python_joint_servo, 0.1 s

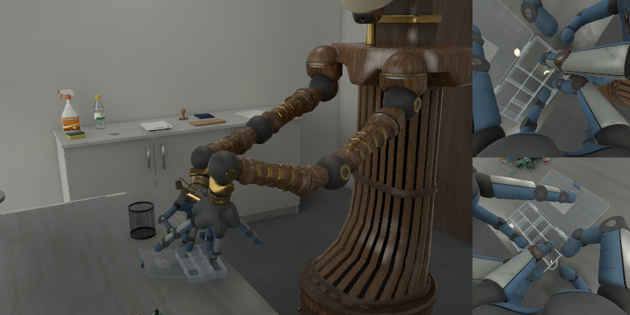R joints -18 73 -51 32 59 -50 136, 928 343 35, 41 56 -72, 2 -79 -61, 15, tips 0 0 179, 35 0 132, 0 34 132, -35 0 132. L joints 22 65 -14 46 34 -110 74, 884 393 33, 4 -33 -94, -20 -93 31, 12, tips 0 16 179, 146 0 158, 0 -16 179, -146 0 157. Torso joints 125. Camera 1344 1606 667, -40 -88 -27, -91 42 -3
right.servo_j([-0.316, 1.267, -0.896, 0.557, 1.025, -0.877, 2.379])
right.gripper.move(0.015)
right.move_thumb(0.000, 0.000, 0.179)
right.move_index(0.035, 0.000, 0.132)
right.move_middle(0.000, 0.034, 0.132)
right.move_ring(-0.035, 0.000, 0.132)
left.servo_j([0.388, 1.139, -0.241, 0.798, 0.587, -1.917, 1.289])
left.gripper.move(0.012)
left.move_thumb(0.000, 0.016, 0.179)
left.move_index(0.146, 0.000, 0.158)
left.move_middle(0.000, -0.016, 0.179)
left.move_ring(-0.146, 0.000, 0.157)
torso.move(0.125)

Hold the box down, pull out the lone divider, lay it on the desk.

right.servo_j([-0.334, 1.266, -0.890, 0.514, 1.033, -0.862, 2.355])
left.servo_j([0.387, 1.135, -0.242, 0.782, 0.584, -1.900, 1.281])
left.move_ring(-0.146, 0.000, 0.158)
